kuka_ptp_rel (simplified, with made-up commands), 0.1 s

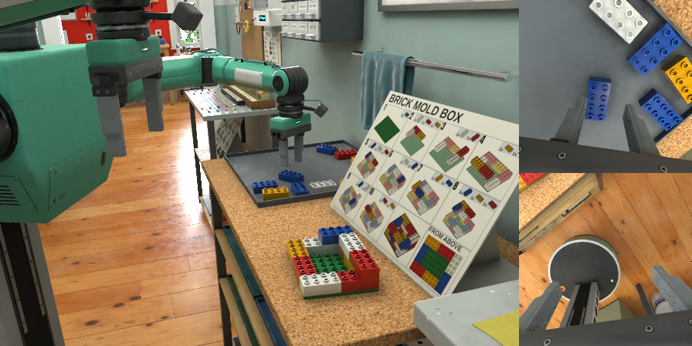R joints 127 58 -93 128 -57 100 -108, 382 -240 307, 0 0 -100, 0 -100 0, 110. L joints 85 70 -87 113 88 -89 7, 508 383 69, -1 0 -100, -58 -81 1, 44. Torso joints 543. Base. Camera 650 -786 451, -18 92 -33, 98 18 -5

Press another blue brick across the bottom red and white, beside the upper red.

L: PTP_REL {A1 -0.18, A2 0.30, A3 -0.05, A4 -0.11, A5 -0.07, A6 0.14, A7 0.10}
